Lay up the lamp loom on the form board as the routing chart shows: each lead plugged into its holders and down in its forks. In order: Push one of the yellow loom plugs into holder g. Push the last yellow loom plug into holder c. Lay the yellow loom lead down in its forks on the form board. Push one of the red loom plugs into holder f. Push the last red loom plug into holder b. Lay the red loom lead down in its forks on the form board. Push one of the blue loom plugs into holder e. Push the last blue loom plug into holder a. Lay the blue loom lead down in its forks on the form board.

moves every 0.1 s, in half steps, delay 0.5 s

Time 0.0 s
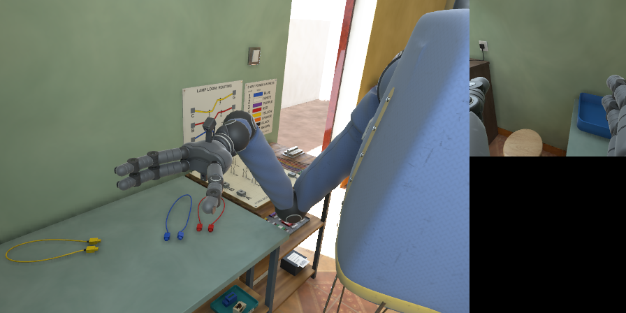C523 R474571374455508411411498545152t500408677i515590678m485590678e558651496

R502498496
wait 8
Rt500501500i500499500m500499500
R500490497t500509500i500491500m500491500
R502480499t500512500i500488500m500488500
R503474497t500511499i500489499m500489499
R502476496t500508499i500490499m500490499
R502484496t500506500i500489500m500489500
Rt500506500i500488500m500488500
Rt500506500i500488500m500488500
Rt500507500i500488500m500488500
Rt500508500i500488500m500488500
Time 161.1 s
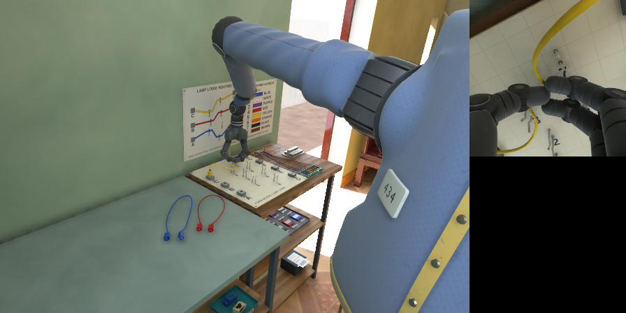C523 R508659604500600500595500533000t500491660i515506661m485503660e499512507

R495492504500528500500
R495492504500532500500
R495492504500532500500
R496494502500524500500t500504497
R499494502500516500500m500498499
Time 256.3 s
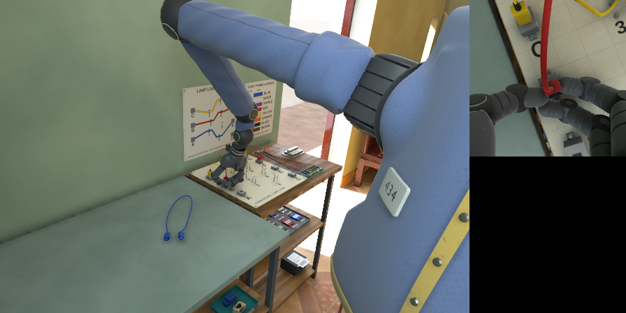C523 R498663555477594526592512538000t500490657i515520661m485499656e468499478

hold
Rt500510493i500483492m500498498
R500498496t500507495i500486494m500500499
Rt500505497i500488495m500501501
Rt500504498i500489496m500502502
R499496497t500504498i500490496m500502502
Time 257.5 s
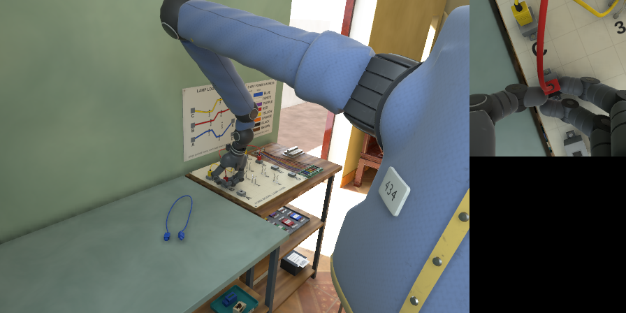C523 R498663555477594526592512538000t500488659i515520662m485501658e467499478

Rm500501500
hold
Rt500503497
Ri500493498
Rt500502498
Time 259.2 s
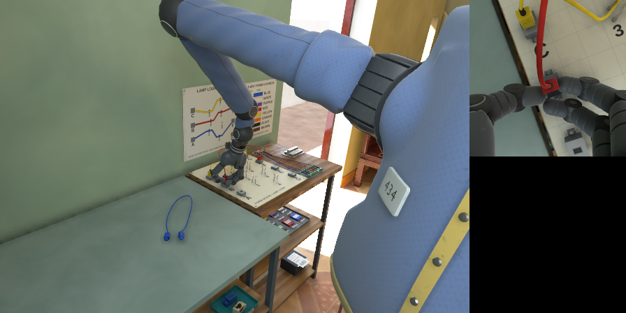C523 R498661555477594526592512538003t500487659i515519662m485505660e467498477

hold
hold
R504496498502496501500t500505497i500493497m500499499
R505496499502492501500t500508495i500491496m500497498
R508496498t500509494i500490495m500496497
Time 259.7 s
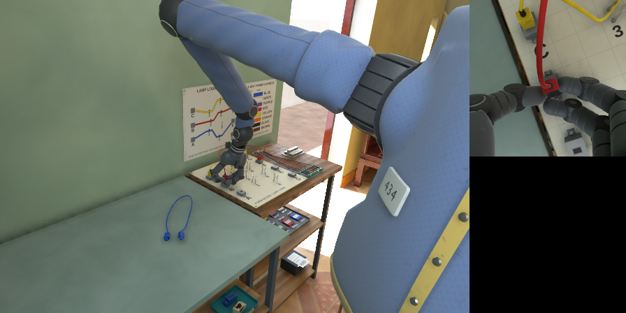C523 R498660555476594526592512538003t500487659i515519662m485505660e467497477

hold
Ri500489495
R501498498
hold
hold
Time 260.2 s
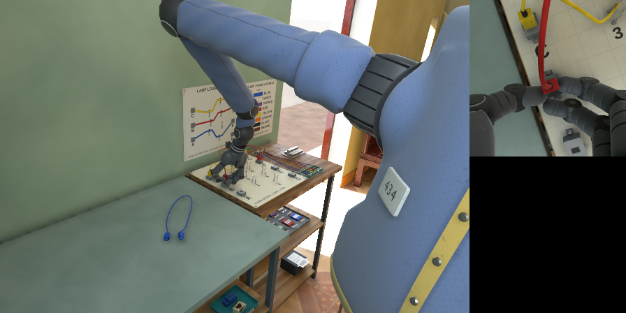C523 R498660555476593526591512540002t500487659i515519662m485504659e467498478

hold
hold
hold
R502498497
hold
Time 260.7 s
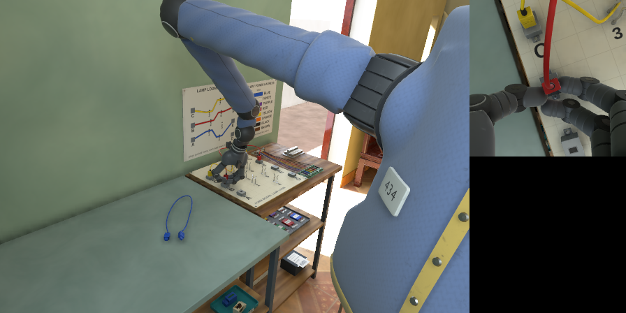C523 R498660555475593526590513541000t500488658i515519662m485502658e468498478

R503498499
R503498499
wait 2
R502496497505504496500e490504490
R501498498508510491500
R499498497511512488500t500508496i500488495m500498499
R502498497510510490500t500509495i500487494m500497499
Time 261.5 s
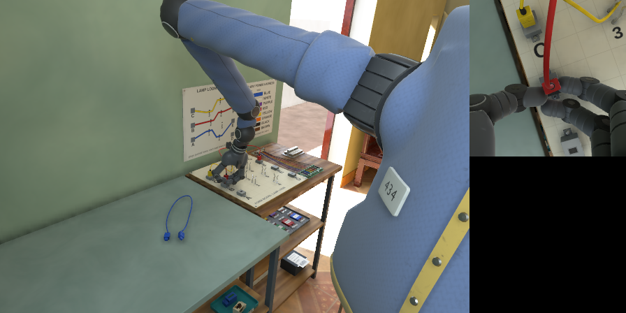C523 R498661555475593526590513541000t500488658i515519662m485502658e468498478

R502498497506506494500t500511494i500485493m500496498
Rt500510494i500486493
R503496499501500498500t500507497i500489495m500499500
hold
R501496498
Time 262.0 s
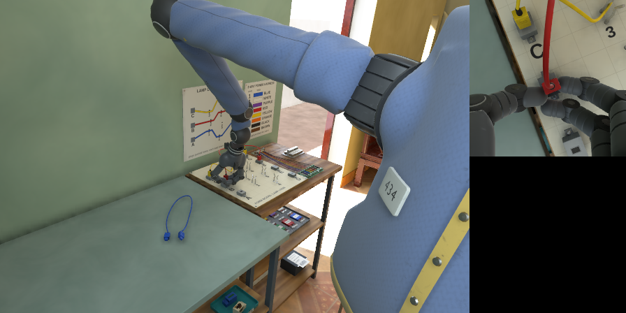C523 R498661555483593533593505536000t500488658i515519662m485502657e463498472

R500496500500504500500t500507496
R498496499500506500500
R498498499
hold
R501500498
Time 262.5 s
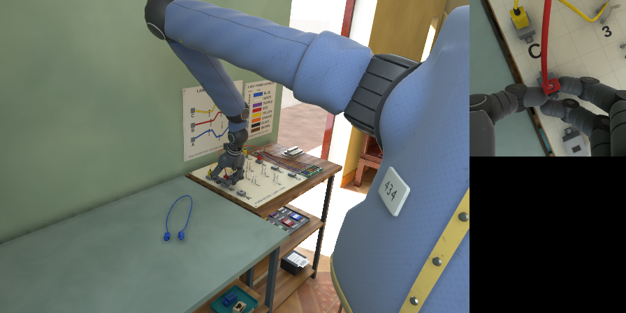C523 R498661555485593534594502534000t500488658i515520662m485502658e460499469

R501500498
R503502499
R504502498
hold
hold
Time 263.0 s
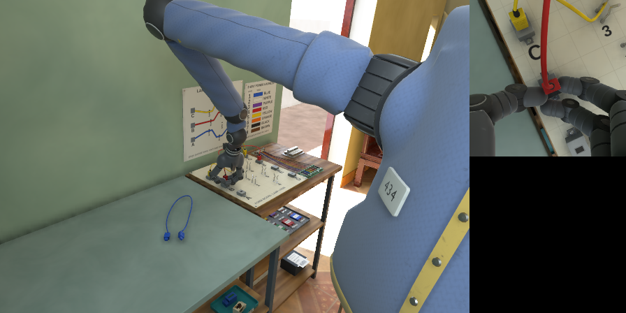C523 R498661555486593535595502532000t500488658i515520662m485502658e460499468

R501498498
hold
Ri500488495m500499499
R501500498t500509495i500486494m500497498
R501502498t500511494i500485493
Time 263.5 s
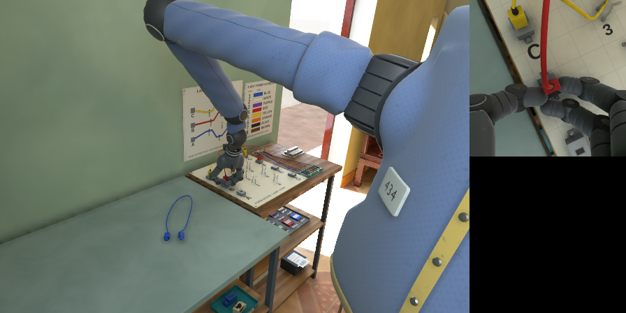C523 R498662555486593535595502532000t500488658i515520662m485502658e460500469

Rt500512493i500484492m500495497
R501502498t500513492i500483491m500494496
Rt500514491i500481490
Rm500494496
R503500499
hold
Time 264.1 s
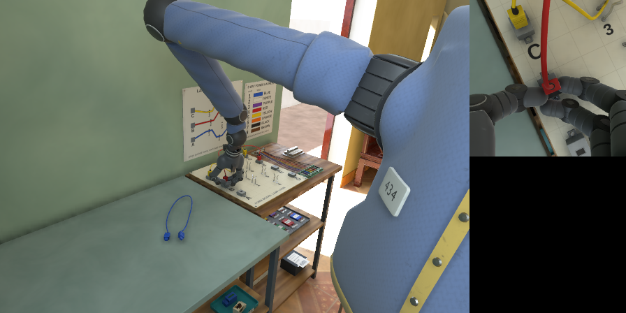C523 R498663555486593535595502532000t500489658i515520662m485501658e460500469

hold
R503502499
R503504499
R503504499
R503504499
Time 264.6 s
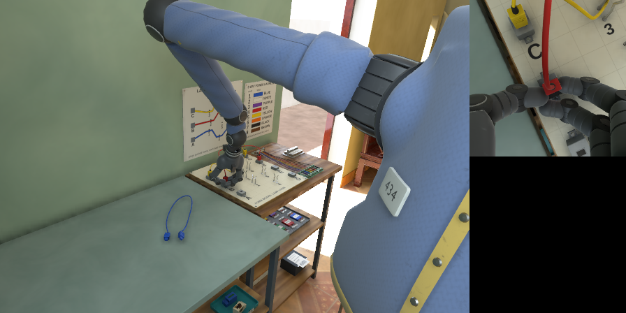C523 R498663555486593535595502532000t500489657i515520662m485500657e460501469

hold
hold
R503500499
R503498499498500499500
R501498498490500490500e502504504
R501498498481500480500
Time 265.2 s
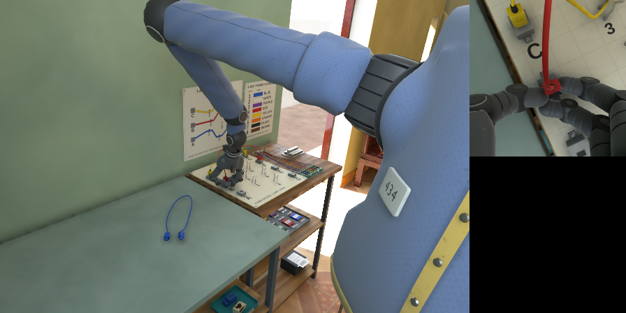C523 R498663555486593535595502532000t500489657i515520662m485500656e460501469

R503496499477502475500
R503496499476502477500
R504500498484500484500
R504504498
R504506498
R504510498
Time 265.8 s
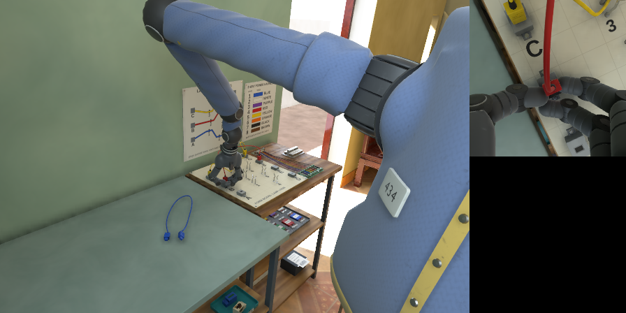C523 R498663555497597524595495532000t500489657i515520662m485500656e459501467

R504512498t500513493
R504514498
R505516499
hold
R505514499
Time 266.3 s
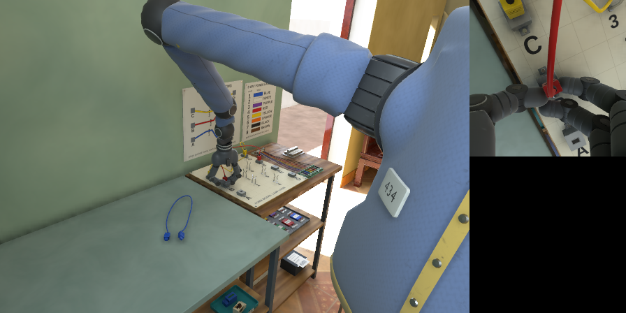C523 R498663555504598518594490532000t500490657i515520661m485500656e458502467

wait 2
R506514497495502504500
R506514497492500507500
R508514498492500507500
R507514495492500507500i500482493
R507516495
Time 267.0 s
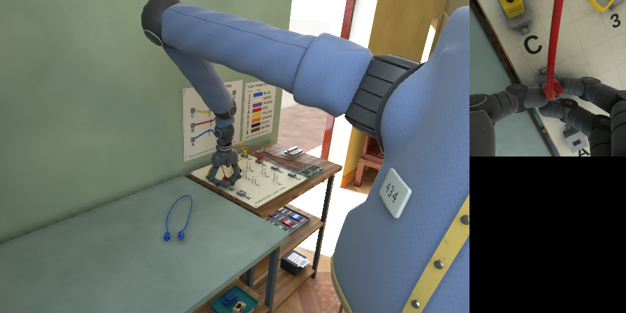C523 R498664555504598518594490532000t500490656i515520660m485500656e458503468

hold
hold
R505508496
R502502497
R502498497
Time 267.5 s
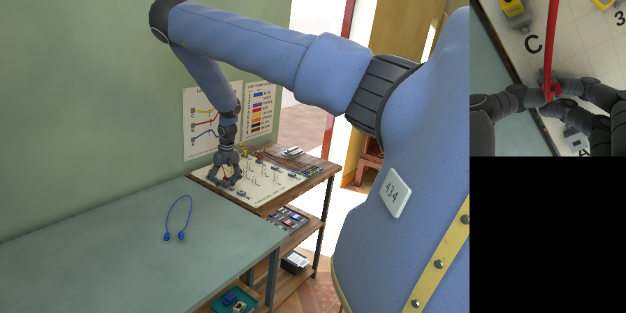C523 R498664555499599513594497533000t500489656i515519659m485499656e463502473

R504496498
R504496498
hold
hold
Rt500510494i500484493m500497498
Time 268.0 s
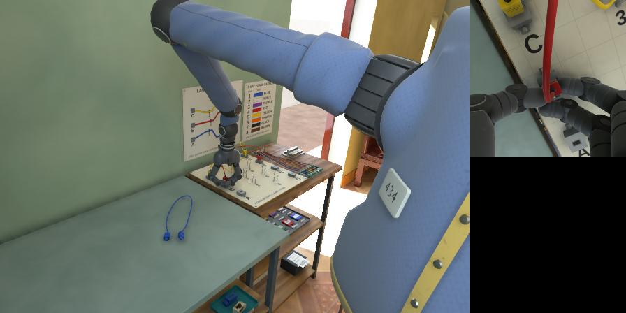C523 R498664555499599512594497533000t500489656i515519659m485499656e463501473

Rt500507496i500486495m500499500
Rt500505497i500488496m500501500
Rt500504498i500489497m500502501
Rt500504499i500490497m500502501
Rt500503499i500491497m500502501
Rm500502501
Rt500503499i500492497
Rm500502501
Rt500502499
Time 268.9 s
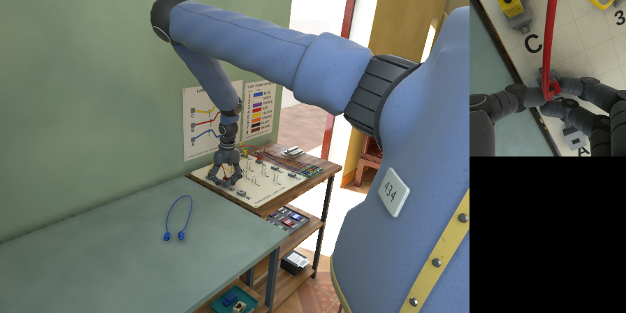C523 R498664555499599512594497533000t500488658i515519661m485501657e463501473

Ri500494498
R503498499t500501500i500498500m500499500e510506515
Rt500499500i500501500m500500499
R504498500t500498500i500502500m500502500
Rt500497500i500503500m500504500
Rt500496500i500505500m500505500
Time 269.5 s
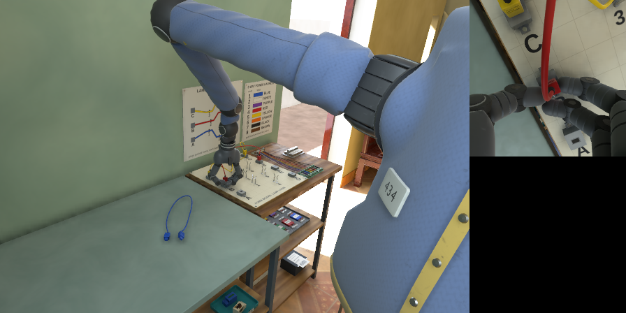C523 R498664554499599512595497533002t500488658i515519661m485504659e463501473

R502496501t500491501i500508499m500514501
R502492501t500491501i500505499m500513501
R501490498t500494500i500500499m500510501
R501488498t500499500i500495500
R500486500t500501500i500494500
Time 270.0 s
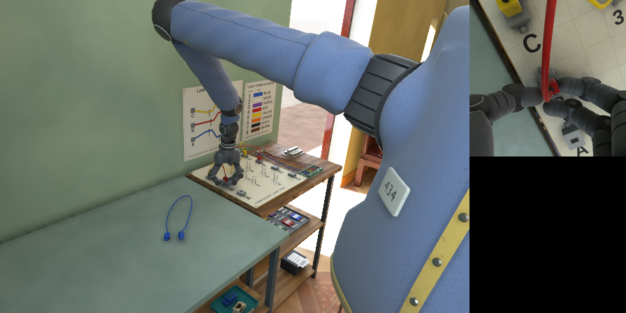C523 R499664555499599512595497533007t500484658i515521661m485506659e463500474

R500488500t500502500
hold
R503494499
hold
hold
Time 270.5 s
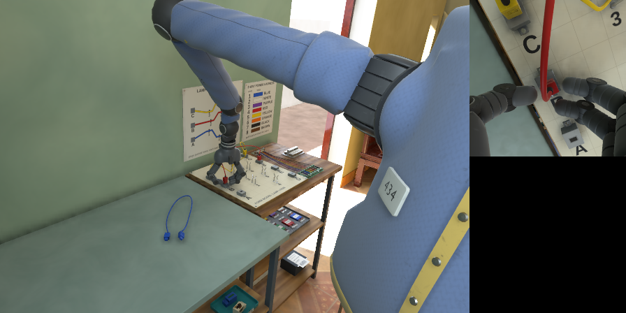C523 R499662555499599512595497532024t500476659i515525660m485520660e463499473

hold
R502498497t500504500i500495500m500496501
hold
R501498498t500504500i500494500m500495500
R501498498t500504500i500501500m500494500
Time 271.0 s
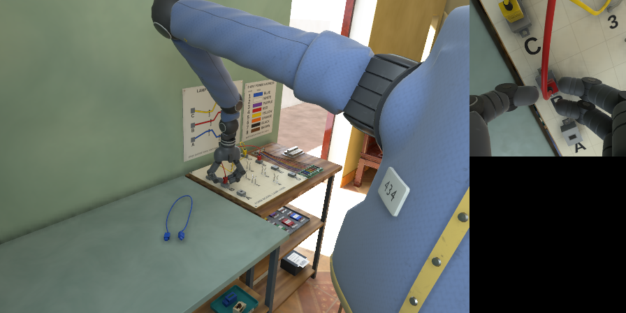C523 R498661555499599512595497532020t500478659i515521660m485520660e463498473

Rt500499500m500495500
Rm500495500
Rm500494500
Rt500501500i500499500m500498500
Rt500507497i500494497m500496497
Rt500513494i500489495m500493495
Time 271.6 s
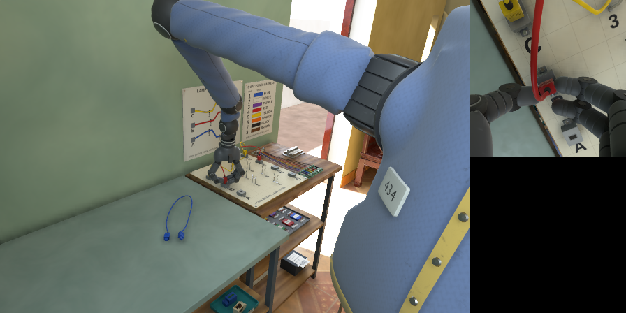C523 R498661555499599512595497532011t500482659i515518661m485514660e463499473

Rt500501499i500498499m500499499
Rt500506496i500494497m500497499
Rt500511493i500489495m500494498
Rt500514491i500487493m500491495
R504498498m500493496
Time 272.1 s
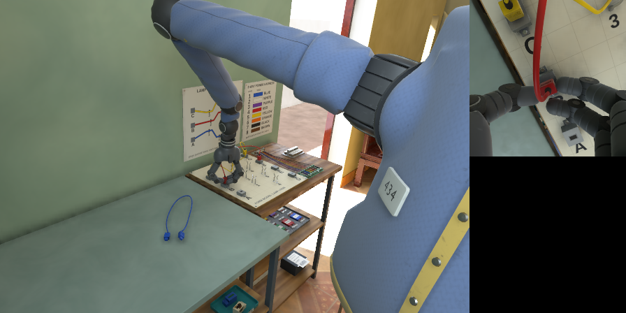C523 R498661555499599512595497532008t500482658i515518660m485509660e463499473

Rt500515492i500484493m500495498
R505502499t500515492
R505506499
R505510499i500483492
R505512499
